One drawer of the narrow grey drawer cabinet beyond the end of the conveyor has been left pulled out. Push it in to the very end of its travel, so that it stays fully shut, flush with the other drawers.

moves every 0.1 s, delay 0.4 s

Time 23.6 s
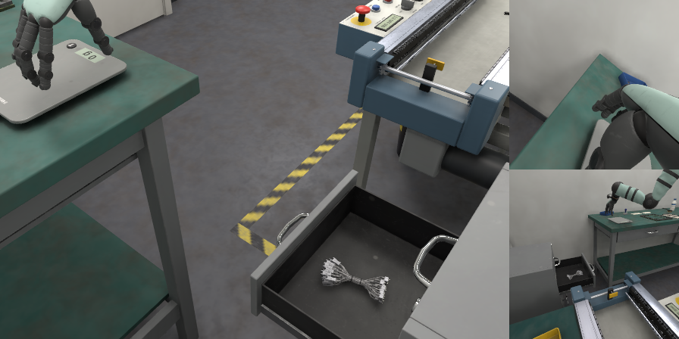C543 R432590406500600500436500423096t515488623i526605624m505606625r484606622l460602603e466559492

hold
B498503500
B493512500
B486525500
B479536500
B474544500
B471549500
B470552500
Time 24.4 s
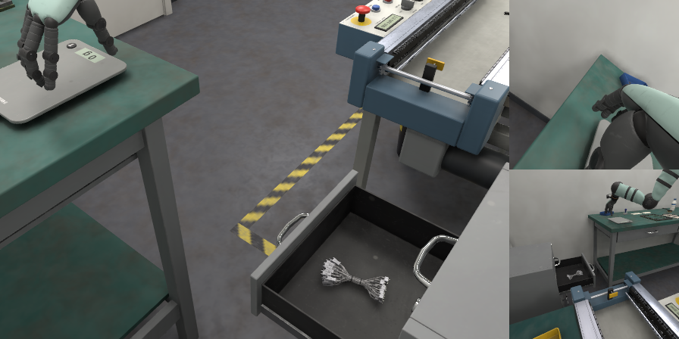C543 R436590406500600500436500423096t515488623i526605624m505606625r484606622l460602603e468559492

B471551500
B473546500
B477538500
B483529500
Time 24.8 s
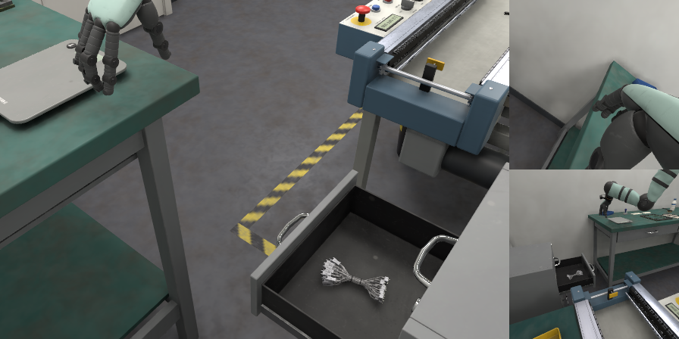C543 R459590402500600500436500423096t515488623i526605624m505606625r484606622l460602603e489559488

B490518500
B496507500
hold
hold
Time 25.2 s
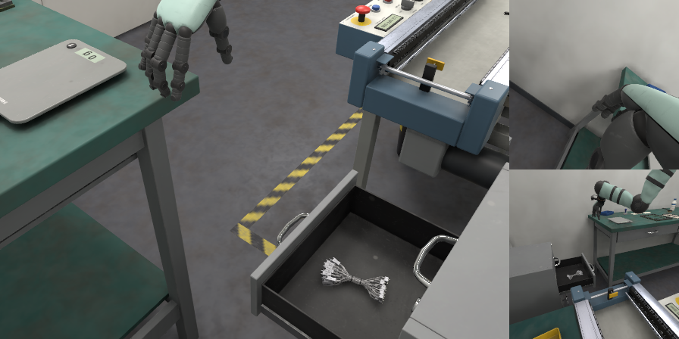C543 R481590398500600500436500423096t515488623i526605624m505606625r484606622l460602603e513559484

hold
hold
hold
R500502500
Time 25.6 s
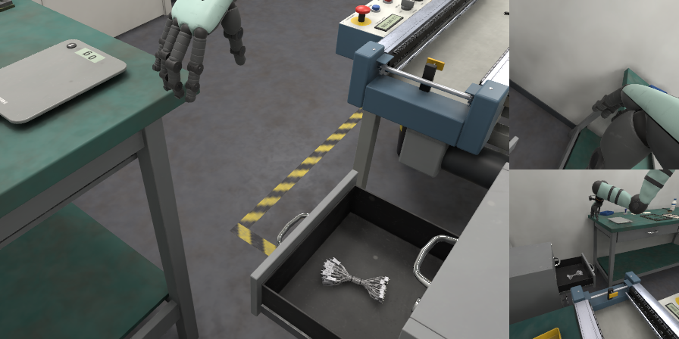C543 R484590398500600500436500423096t515488623i526605624m505606625r484606622l460602603e518559483

R500508500e500508500
R500515500e500516499
R500521500e500521500
R500525500e500523504
R500525501e500522504
